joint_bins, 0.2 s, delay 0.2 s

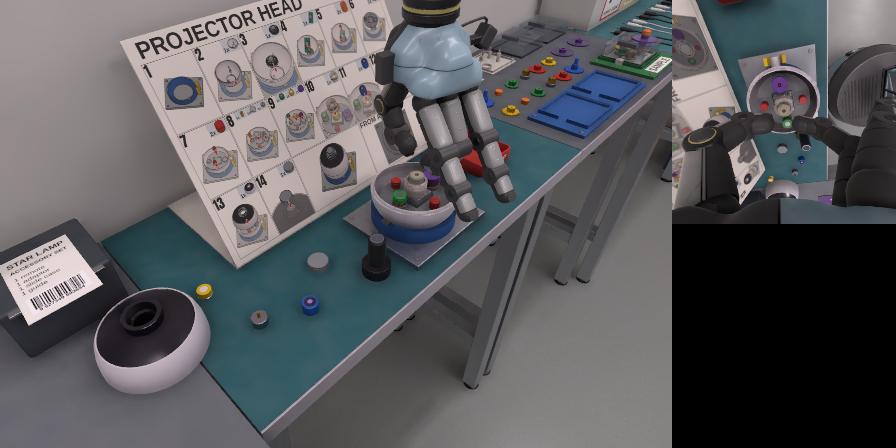R joints 79 47 57 109 -50 53 -156, 553 -380 107, -1 0 -100, -93 36 0, 21, tips 0 -24 157, 30 120 162, 0 20 159, -30 123 158. Torso joints 478. Camera 313 72 439, 49 -57 -66, -78 -62 -4

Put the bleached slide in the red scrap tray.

127 130 125 128 125 125 129 37 128 128 128 128 128 127 128 128 128 128 128 128 128
